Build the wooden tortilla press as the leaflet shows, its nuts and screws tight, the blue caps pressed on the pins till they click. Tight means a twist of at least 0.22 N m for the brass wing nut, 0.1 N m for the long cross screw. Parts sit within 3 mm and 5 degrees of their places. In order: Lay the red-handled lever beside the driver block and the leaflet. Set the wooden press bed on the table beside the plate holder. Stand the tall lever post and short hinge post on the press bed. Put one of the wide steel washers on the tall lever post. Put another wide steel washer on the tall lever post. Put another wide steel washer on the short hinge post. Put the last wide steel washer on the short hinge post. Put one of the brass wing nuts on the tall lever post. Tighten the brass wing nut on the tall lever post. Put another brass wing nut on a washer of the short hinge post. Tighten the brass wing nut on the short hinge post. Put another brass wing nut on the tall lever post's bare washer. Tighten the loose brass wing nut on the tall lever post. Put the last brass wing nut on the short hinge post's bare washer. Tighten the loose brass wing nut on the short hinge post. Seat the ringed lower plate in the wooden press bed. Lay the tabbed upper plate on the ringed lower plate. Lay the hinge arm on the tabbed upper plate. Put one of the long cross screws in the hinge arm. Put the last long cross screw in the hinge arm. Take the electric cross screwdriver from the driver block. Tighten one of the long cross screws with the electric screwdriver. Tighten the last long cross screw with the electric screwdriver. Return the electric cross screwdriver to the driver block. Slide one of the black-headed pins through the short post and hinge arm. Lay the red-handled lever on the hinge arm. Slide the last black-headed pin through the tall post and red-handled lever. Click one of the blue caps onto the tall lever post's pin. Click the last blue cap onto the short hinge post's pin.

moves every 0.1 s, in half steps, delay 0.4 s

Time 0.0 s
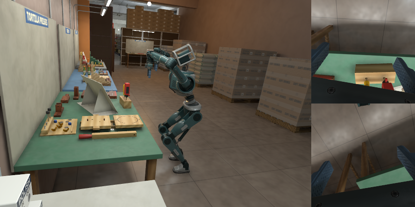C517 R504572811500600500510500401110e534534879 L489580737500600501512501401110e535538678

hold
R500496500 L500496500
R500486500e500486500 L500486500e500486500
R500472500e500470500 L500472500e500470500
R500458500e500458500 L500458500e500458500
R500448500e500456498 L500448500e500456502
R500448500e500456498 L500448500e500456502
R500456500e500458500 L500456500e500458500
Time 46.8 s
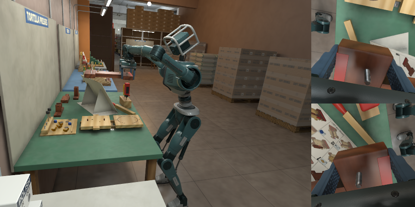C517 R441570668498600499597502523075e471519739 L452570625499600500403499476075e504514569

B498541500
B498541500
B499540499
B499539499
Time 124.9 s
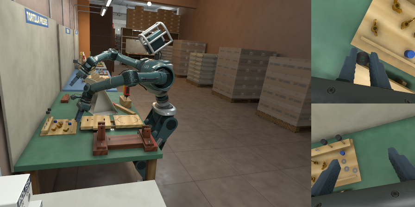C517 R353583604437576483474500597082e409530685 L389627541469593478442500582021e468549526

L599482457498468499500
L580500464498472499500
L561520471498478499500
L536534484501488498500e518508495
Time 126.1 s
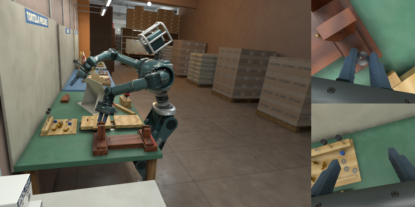C517 R353583604437576483474500597082e409530685 L427626524481592466412500548021e500548512

L502520501
L502512501
hold
hold
hold
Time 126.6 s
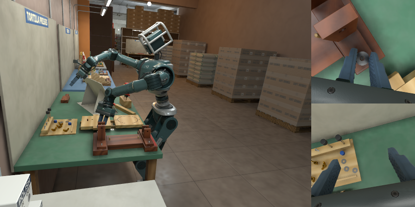C517 R353583604437576483474500597082e409530685 L428629524481592465413500549021e500549512

L500502500
L499506502
L499510502502500501500
L500512500
L501510498
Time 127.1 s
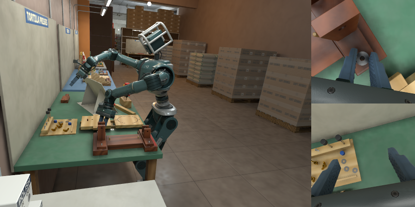C517 R353583604437576483474500597082e409530685 L428631524481592465413500549021e500549512

L500510500e500510500
L500510500e496514501
L502510501e500514500
hold
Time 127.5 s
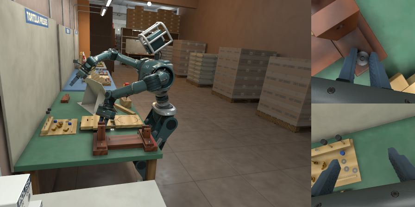C517 R353583604437576483474500597082e409530685 L428633524481592466413500549021e499550512

R500500500 L500500500
hold
R500498500
hold
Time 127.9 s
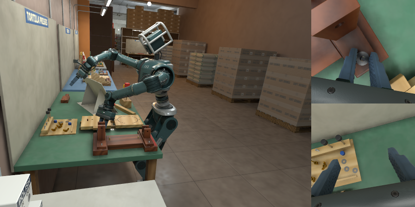C517 R353583605437576483474500597082e409530685 L428634524481592466413500549021e499552512

hold
hold
R495500515 L500500500500500500510
R490500533 L500500500500500500507
R483500555
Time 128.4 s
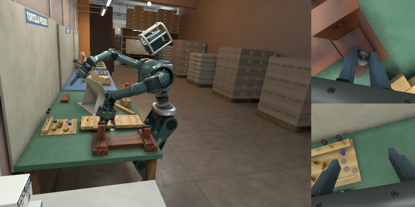C517 R353583604437576483474500597082e409530685 L428634524481592466413500549021e499552512

R479500569 L500498500
R479500563 L500490500
R484500545e500494540 L500478500
R493500523 L500462500
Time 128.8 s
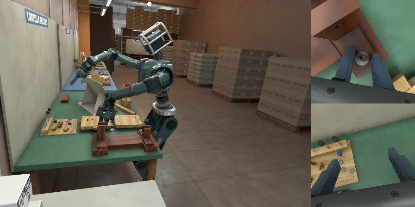C517 R352583609437576483474500597082e409530689 L428634524481592466413500549028e499552512

L500454500
L501460498
L498470501500500500505
L489486509501502498500
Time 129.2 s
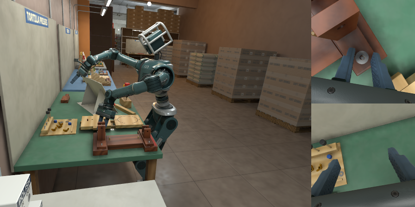C517 R348583621437576483474500597082e408530700 L428631524481592466413500549028e500551512

L475496520501508498500
L456502535501514498500
L439504550500520500500
L427504561500524500500e421490526
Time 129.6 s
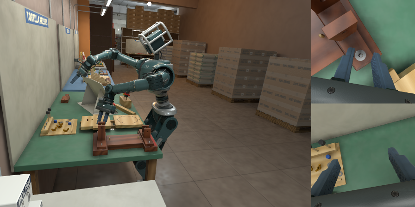C517 R348583621437576483474500597082e408529701 L428623524481592466413500549033e503549511

L424502565502524499500
L419502565502526499500
L419504565500526500500
L419502567500526500500
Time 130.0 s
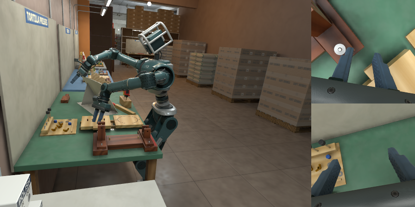C517 R348583621437576483474500597082e408529700 L417624533478593469419500559033e493548514

L419502567502526501500
L419504567501526502500e434506551
L419502567499526504500e434504557
L419502567499526502500
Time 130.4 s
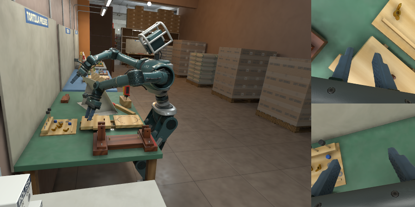C517 R348583621437576483474500597082e408529700 L400624547474593474432501573033e476548521

L419502565499526502500
L421506562499526504500
L424512558499524504500
L432522544499520502500
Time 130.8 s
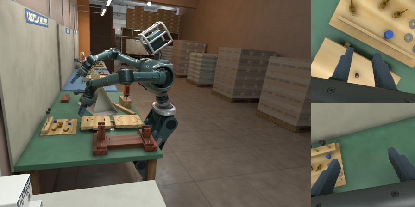C517 R348583621437576483474500597082e408529700 L382625561469593480447500585033e461549532

L448532528499514502500
L465534512
L481528500499502502500
L490516497
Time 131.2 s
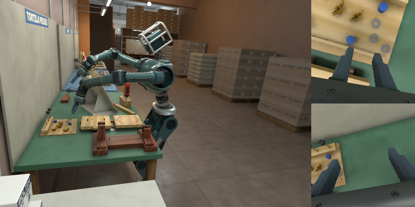C517 R348583621437576483474500597082e408529700 L366627575465593486463500593033e449553547

L497506497
hold
hold
L497510497
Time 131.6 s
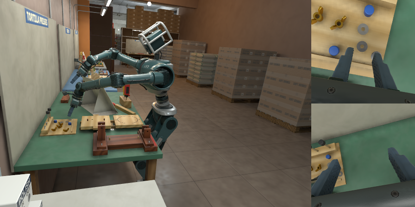C517 R348583621437576483474500597082e408529700 L359633577464592488468500595033e445560556

L491522495
L485536495
L481542494499500502500
L483538495
L487526496
